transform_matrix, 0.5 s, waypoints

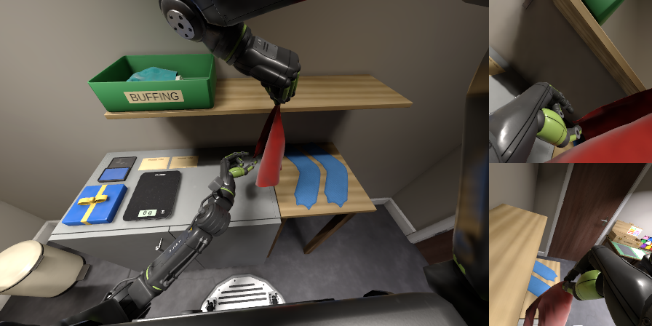R 442 -115 1204, 23 -30 -93, -33 -92 21, 0, tips 15 40 125, 17 50 125, 6 45 63, -10 43 56, -22 42 51. L 466 -51 992, 54 -84 -6, -84 -54 -1, 14, tips 15 -26 124, 15 -66 125, 6 -43 74, -10 -40 66, -21 -39 59. Base. Camera 100 -6 1380, 67 -5 -74, -8 -100 0
right matrix: 0.918 -0.326 0.227 0.442 -0.253 -0.921 -0.297 -0.115 0.306 0.215 -0.927 1.204; gripper: 0.000; thumb: 0.015 0.040 0.125; index: 0.017 0.050 0.125; middle: 0.006 0.045 0.063; ring: -0.010 0.043 0.056; little: -0.022 0.042 0.051
left matrix: 0.028 -0.839 0.543 0.466 -0.054 -0.544 -0.837 -0.051 0.998 -0.006 -0.061 0.992; gripper: 0.014; thumb: 0.015 -0.026 0.124; index: 0.015 -0.066 0.125; middle: 0.006 -0.043 0.074; ring: -0.010 -0.040 0.066; little: -0.021 -0.039 0.059
base: 0.000 0.000 0.000

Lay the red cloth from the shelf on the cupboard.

right thumb: 0.017 0.055 0.120; index: 0.019 0.038 0.121; ring: -0.010 0.044 0.056; little: -0.021 0.041 0.051
left matrix: 0.028 -0.839 0.543 0.478 -0.055 -0.544 -0.837 -0.070 0.998 -0.007 -0.061 0.990; gripper: 0.009; thumb: 0.015 -0.029 0.123; index: 0.015 -0.065 0.125; middle: 0.007 -0.043 0.074; little: -0.021 -0.039 0.060
